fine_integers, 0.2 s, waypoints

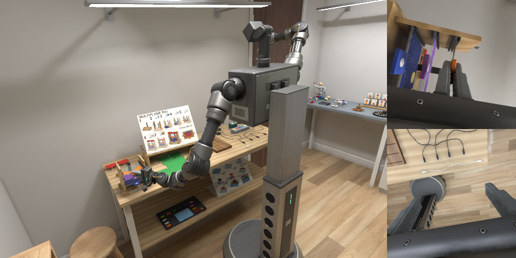R 427 -468 533, 0 0 -100, 0 -100 0, 110. L 424 676 137, 86 52 1, -1 0 100, 6. Base. Camera -723 960 840, 78 -50 -37, -56 -82 -8
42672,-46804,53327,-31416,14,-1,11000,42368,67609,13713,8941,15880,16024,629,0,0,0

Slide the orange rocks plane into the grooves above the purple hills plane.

42705,-46795,53311,-31418,20,2,11000,43337,67557,13616,8960,15892,16007,28,-11,0,10
